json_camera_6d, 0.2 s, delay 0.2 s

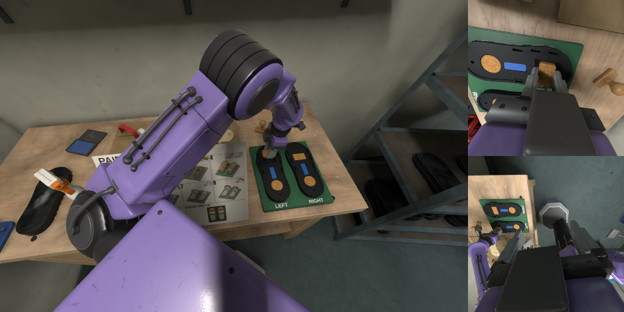R 422 40 215, 0 57 82, 30 78 -54, 94. L 143 -18 705, -11 57 82, -9 -82 56, 31. Base. Head 34 55. Camera 649, 0 -57 -82
{"right": {"position": [0.422, 0.040, 0.215], "rotation": [0.953, -0.246, 0.175, 0.302, 0.785, -0.542], "gripper": 0.094}, "left": {"position": [0.143, -0.018, 0.705], "rotation": [-0.990, 0.013, -0.138, -0.090, -0.823, 0.561], "gripper": 0.031}, "base": [0.000, 0.000, 0.000], "head": [0.594, 0.965]}

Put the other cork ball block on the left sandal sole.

{"right": {"position": [0.422, 0.040, 0.215], "rotation": [0.953, -0.246, 0.175, 0.302, 0.785, -0.542], "gripper": 0.094}, "left": {"position": [0.150, -0.002, 0.713], "rotation": [-0.985, 0.049, -0.163, -0.134, -0.815, 0.564], "gripper": 0.025}, "base": [0.000, 0.000, 0.000], "head": [0.593, 0.963]}
